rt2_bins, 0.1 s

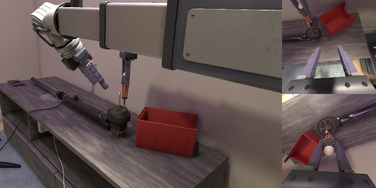R 803 -168 241, 0 0 -100, 90 -43 0, 33. L 699 40 294, -1 -63 -78, -100 1 0, 50. Camera 133 440 493, 65 -69 -32, -71 -70 6

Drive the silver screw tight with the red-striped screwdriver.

0 128 128 128 128 128 173 251 128 128 128 128 128 128 94
